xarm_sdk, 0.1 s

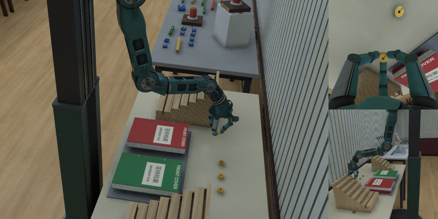R 440 154 838, 0 0 -100, -98 -22 0, 19, tips 0 -18 151, 16 9 151, -14 8 151. Base. Camera 376 -1264 1900, -10 82 -57, 99 16 6
arm.set_servo_cartesian([440.4, 154.5, 837.9, -180.0, 0.0, -77.2])
arm.set_gripper_position(107)
arm.move_thumb(0.0, -18.4, 151.4)
arm.move_index(15.6, 9.0, 151.1)
arm.move_middle(-14.3, 8.3, 151.1)
base.move(0.0, 0.0, 0.0)

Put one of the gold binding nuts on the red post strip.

arm.set_servo_cartesian([391.9, 185.5, 859.8, -180.0, 0.0, -68.7])
arm.set_gripper_position(24)
arm.move_thumb(0.0, -9.7, 147.7)
arm.move_index(3.5, 2.3, 145.2)
arm.move_middle(-3.0, 2.0, 145.4)
base.move(0.1, 0.0, 0.0)
